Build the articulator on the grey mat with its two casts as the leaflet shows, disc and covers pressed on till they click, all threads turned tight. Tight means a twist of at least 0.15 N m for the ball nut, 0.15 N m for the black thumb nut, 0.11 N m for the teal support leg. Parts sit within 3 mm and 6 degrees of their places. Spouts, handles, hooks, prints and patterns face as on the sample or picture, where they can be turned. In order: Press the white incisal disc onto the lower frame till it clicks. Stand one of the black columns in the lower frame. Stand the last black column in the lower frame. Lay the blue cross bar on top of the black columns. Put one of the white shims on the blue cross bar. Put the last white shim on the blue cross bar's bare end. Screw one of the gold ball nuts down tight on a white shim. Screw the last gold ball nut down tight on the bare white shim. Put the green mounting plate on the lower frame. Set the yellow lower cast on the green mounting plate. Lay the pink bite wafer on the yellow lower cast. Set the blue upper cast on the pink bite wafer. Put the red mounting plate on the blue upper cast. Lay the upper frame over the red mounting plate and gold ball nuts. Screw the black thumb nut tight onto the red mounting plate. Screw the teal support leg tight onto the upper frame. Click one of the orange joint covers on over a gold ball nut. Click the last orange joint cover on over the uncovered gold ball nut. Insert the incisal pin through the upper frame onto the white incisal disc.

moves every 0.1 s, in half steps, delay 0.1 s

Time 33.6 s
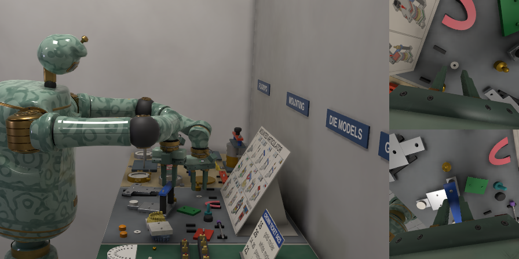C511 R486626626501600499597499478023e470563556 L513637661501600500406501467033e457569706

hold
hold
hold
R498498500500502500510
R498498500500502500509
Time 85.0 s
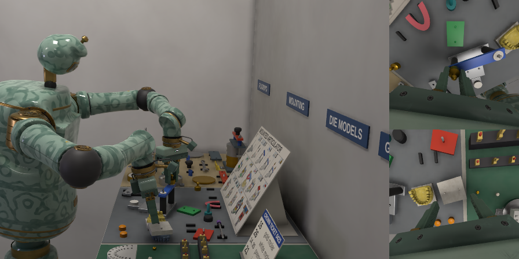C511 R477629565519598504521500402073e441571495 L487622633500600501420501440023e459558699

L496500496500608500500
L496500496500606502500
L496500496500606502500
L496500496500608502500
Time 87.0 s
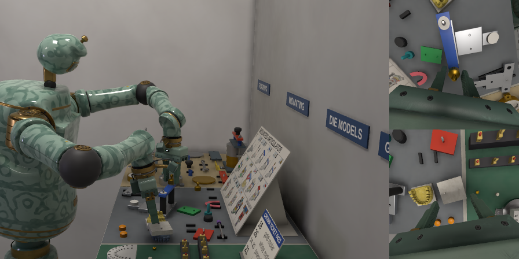C511 R477629565519598504521500402073e441571495 L487622632500600501415499552034e459552697

L498498500500398498500
L498500500498398498500
L500500500498398500500
L500500502500398500500
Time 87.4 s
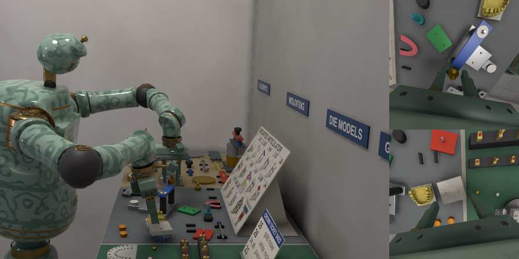C511 R477629565519598504521500402073e441571495 L487622632500600501402501478034e459555698

L500500500500398500500
L498498500500398498500
L498498500500398498500e502526502
L498500500500398500500
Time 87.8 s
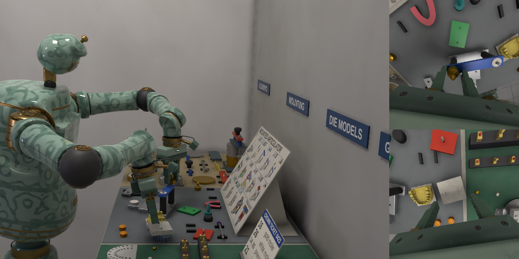C511 R477629565519598504521500402073e441571495 L487622633500600501446501416034e459559699

L500500500500398500500
L500498500500398500500
L498500500500398500500
L498500500500398498500
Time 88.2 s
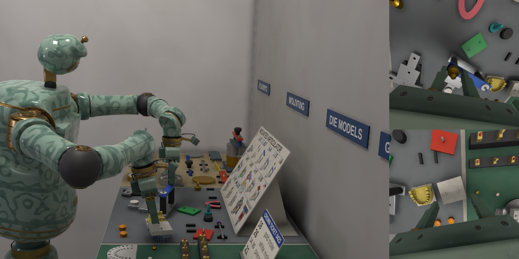C511 R477629565519598504521500402073e441571495 L487622632500600501520501402034e459564699

L498500500500398498500
L500500500500398500500
L500500500500396500500
L498500500500420500500
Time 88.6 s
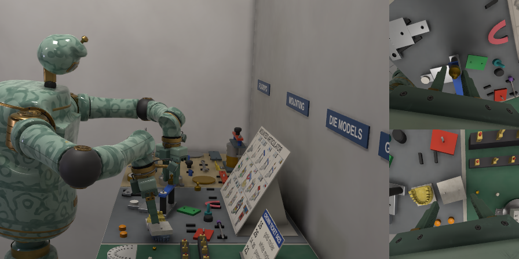C511 R477629565519598504521500402073e441571495 L487622632500600501583500444034e459569699

L498498500500462500500
hold
hold
L498500500500502500479
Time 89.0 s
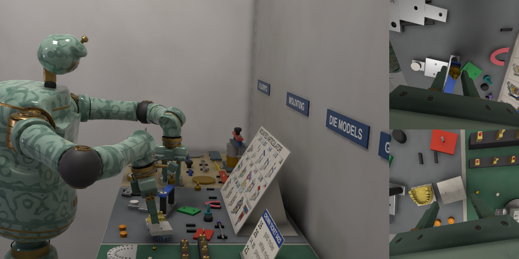C511 R477629565519598504521500402073e441571495 L487622632500600501598500478034e459571699

hold
hold
hold
L498500500500506500500
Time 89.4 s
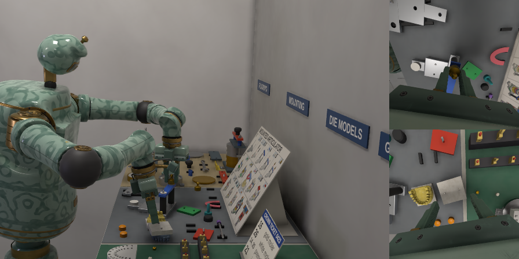C511 R477629565519598504521500402073e441571495 L487622632500600501597500477023e459571699

L498500500500542500500
L498502500500578500500
L498502500502594500500
L498502500502598500500
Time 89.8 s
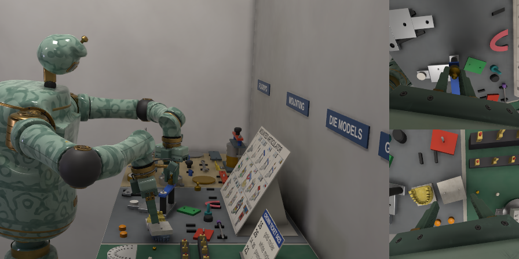C511 R477629565519598504521500402073e441571495 L487622633501600501581500442023e459569699

L500502500500598502500
L500502500500600502500
L500502498502598500500
L500502498500598500500
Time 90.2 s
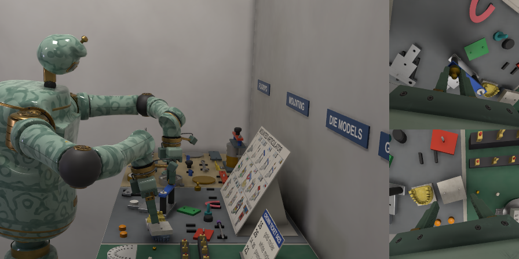C511 R477629565519598504521500402073e441571495 L487622633500600501520501402023e459564699

L500502498500598500500
L500502496500598500500
L500502496500600500500
L500502496500600500500e500490496
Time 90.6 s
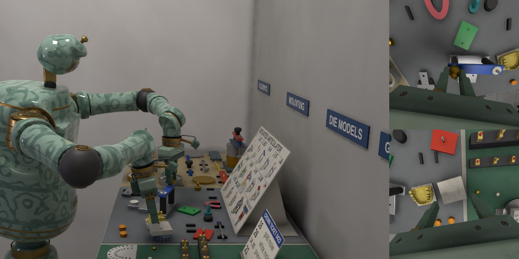C511 R477629565519598504521500402073e441571495 L487622633500600501449501414023e459559699

L500502494500600500500
L498502494500594500500
L498502494500570500500
L498502494500544500500
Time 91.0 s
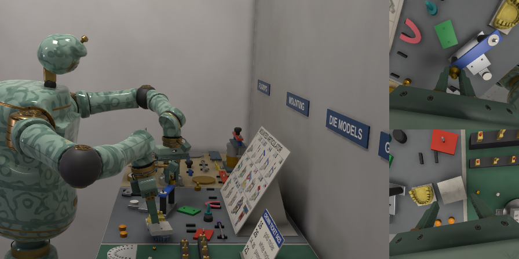C511 R477629565519598504521500402073e441571495 L487622633501600501405501467023e459556698

L496502494500530502500
L496502494498528502500
L496502492498528502500
L496502492500528500500
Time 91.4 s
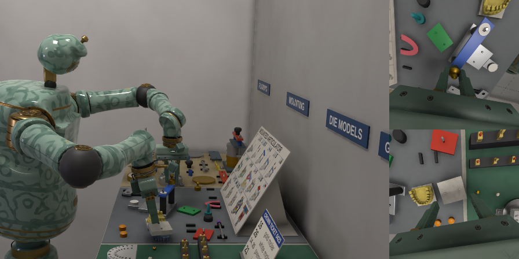C511 R477629565519598504521500402073e441571495 L487622634500600501400501491023e459555698

L496502492500528500500
L496504494498530502500
L496504494498530502500
L496502494498528502500
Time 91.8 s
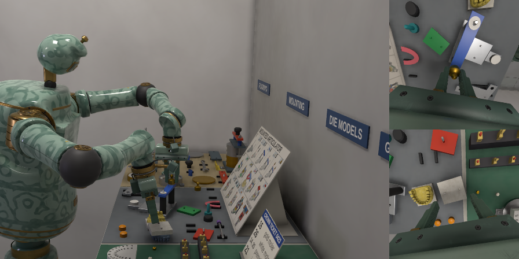C511 R477629565519598504521500402073e441571495 L487622634501600501401500513023e459554698

L494502492500528502500
L494502492500528502500
L494502494500528502500
L494504494498530502500
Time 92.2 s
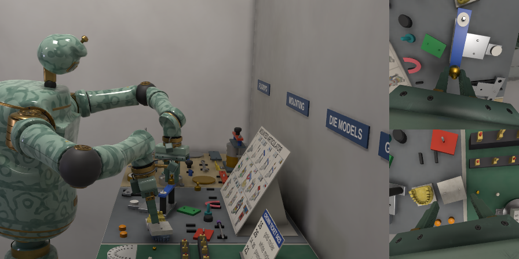C511 R477629565519598504521500402073e441571495 L487622633501600502406500533023e459553697

L494504494498530502500
L494502494500528502500
L494502494500528502500
L494502494500528502500
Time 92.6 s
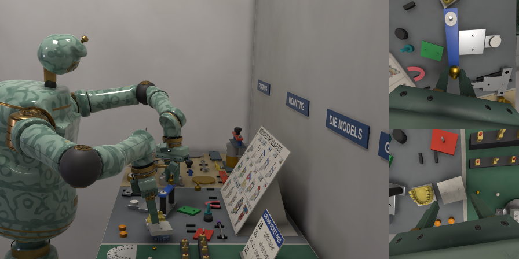C511 R477629565519598504521500402073e441571495 L488622633501600501415500553023e459552697

L494504494500522502500
L494504494500514502500
L494502494498510502500
L494502494498510500500
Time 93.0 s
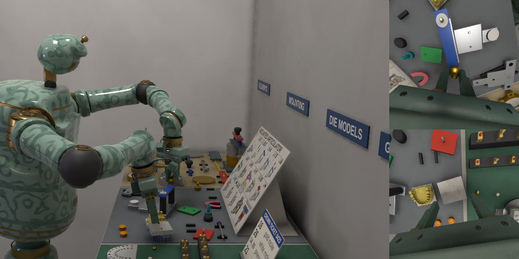C511 R477629565519598504521500402073e441571495 L488622633500600501423499564023e459551697

L494502496500510500500
L494502498500510500500
L494502498500510500500
L498498500500496500500
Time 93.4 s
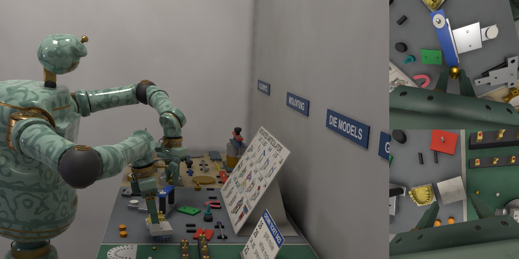C511 R477629565519598504521500402073e441571495 L488622633501600501428500569023e459551697

hold
hold
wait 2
L498498500500504500500
L498498500500510500500
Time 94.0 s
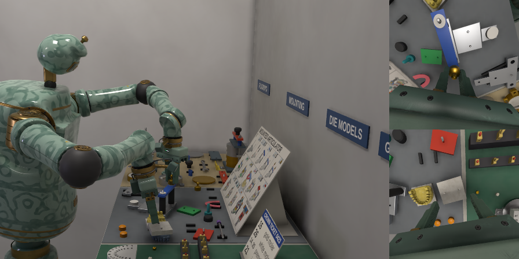C511 R477629565519598504521500402073e441571495 L488622633501600501426500568023e459551697

hold
L498498500500504500510
hold
hold
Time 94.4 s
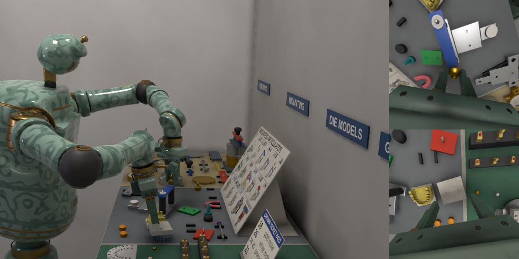C511 R477629565519598504521500402073e441571495 L488622633501600501429500571033e459551697

hold
L500496500
L500480500
L500462500500498500500
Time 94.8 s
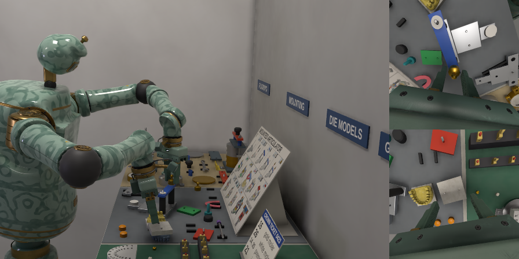C511 R477629565519598504521500402073e441571495 L488621633501600501430499571033e459551697

L498452502500488500500
L500452504500474500500
L507472516500448500500
L515492531500426500500
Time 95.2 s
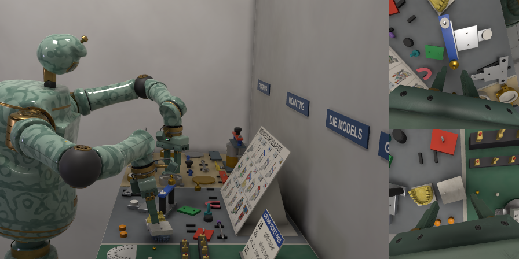C511 R477629565519598504521500402073e441571495 L488612633501600501420500560033e457546697

L519508543500416502500
L522516549500414500503
L522518549500412500500
L522518547500412500500
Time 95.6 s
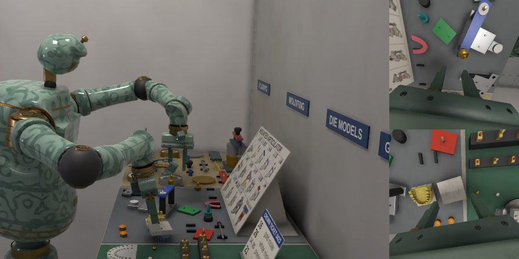C511 R477629565519598504521500402073e441571495 L492614643500600501400500501036e456548703

L522518549500414500500
L522518549500414500500
L522518549500414498500
L520520547502414498500
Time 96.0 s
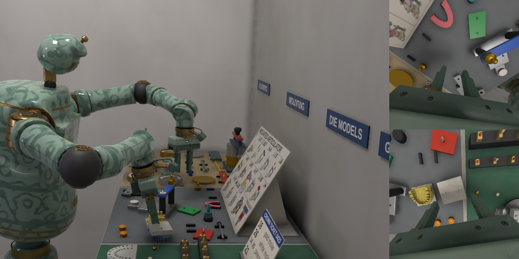C511 R477629565519598504521500402073e441571495 L498618653499600500421499439036e454553709

L522520547502414500500
L522520547500412500500
L522520547500412498500
L520520547500414498503
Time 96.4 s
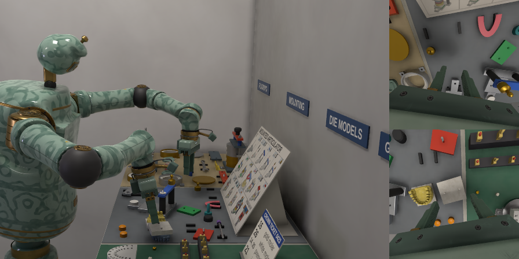C511 R477629565519598504521500402073e441571495 L503622663499600500475500403036e453557714

L522520547502414500500
L522520547502414500500
L520520547502414498500
L519520545502420498500
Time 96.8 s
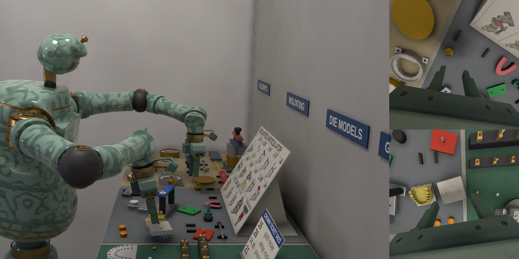C511 R477629565519598504521500402073e441571495 L508627674499600500540500408039e451562717

L515514535500440498500
L509508522500460500500
L504504510500478500500
L502502504
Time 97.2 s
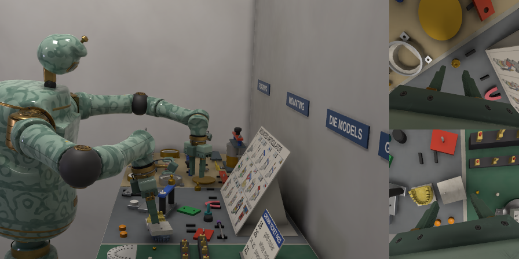C511 R477629565519598504521500402073e441571495 L511630680500600500573500432039e450566718

hold
L500498500500500500500
hold
hold
L500518496
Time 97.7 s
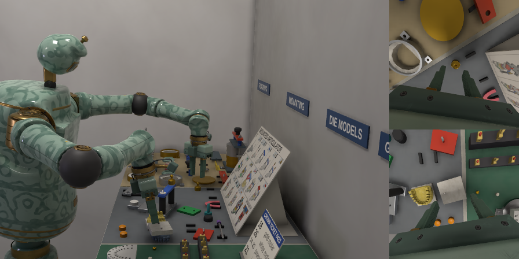C511 R477629565519598504521500402073e441571495 L511630680500600500574500433039e450566718

L500540494
L500552494
L498552498
L498540500502500498500
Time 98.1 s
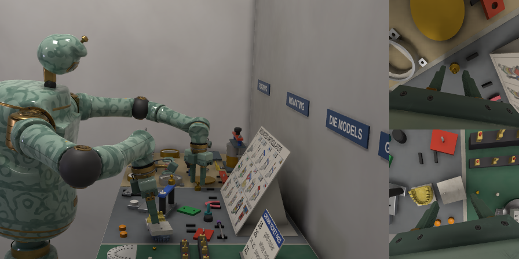C511 R477629565519598504521500402073e441571495 L512639679500600500574500433039e451570717

L500526500
L498512500
hold
hold
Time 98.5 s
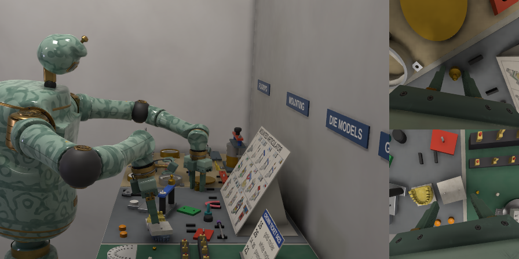C511 R477629565519598504521500402073e441571495 L512644679500600501574500433039e451574716

L500500500500500500474
hold
hold
hold
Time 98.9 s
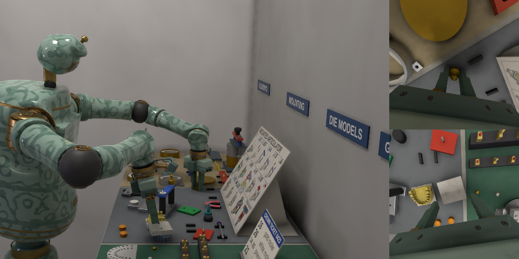C511 R477629565519598504521500402073e441571495 L512644679500600501574500433024e451574716

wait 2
L498482496498498500500
L496462490498496500500
L489442472500488500500
L480432453500480500500
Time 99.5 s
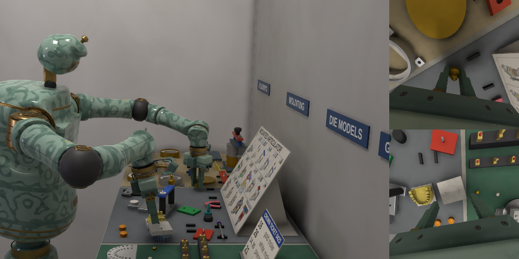C511 R477629565519598504521500402073e441571495 L511639678500600500576500435024e451572717

L474426441500476500500
L474424439500474502500
L472426435500474502500
L470430431500474500500
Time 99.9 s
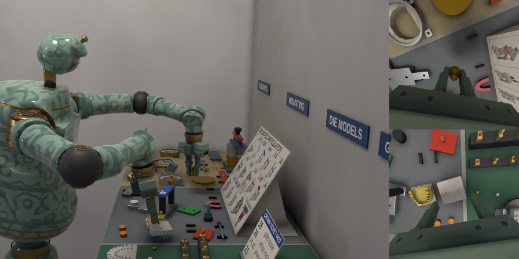C511 R477629565519598504521500402073e441571495 L506623665500600500587500450024e452564715

L468440425500474500500
L465452419498474500500
L463464415498474500500
L463470411498474500500
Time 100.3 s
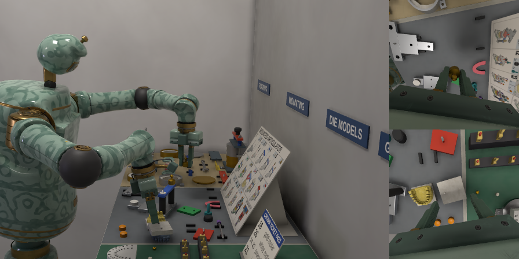C511 R477629565519598504521500402073e441571495 L498611649501600500595499468024e455558709

L461480409500474502500
L459490407500474502500
L461508409498474500500
L461522413498474500500
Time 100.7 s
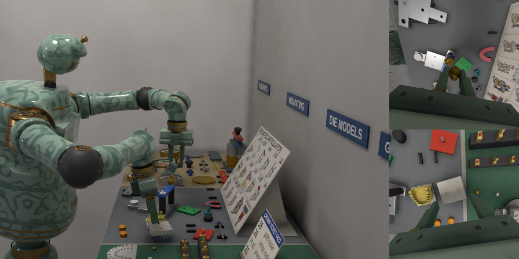C511 R477629565519598504521500402073e441571495 L490608629500600501599500488024e460557696

L463534417498474500500
L467538423498476500500
L474530443500482500500
L483518465500490500500
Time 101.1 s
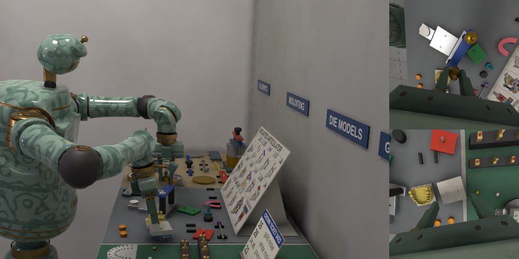C511 R477629565519598504521500402073e441571495 L482616611500600500600500506024e463564682

L491508484498494500500
L496502494
L498500498
hold
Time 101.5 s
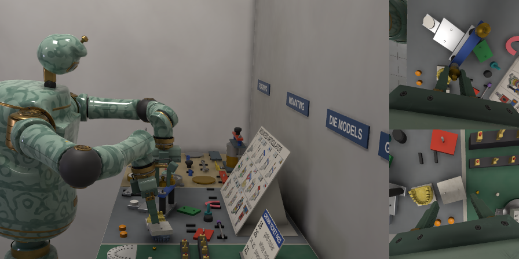C511 R477629565519598504521500402073e441571495 L481617608500600500599500510024e463566678

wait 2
L500502502
L500506502
L498508502
L498510502
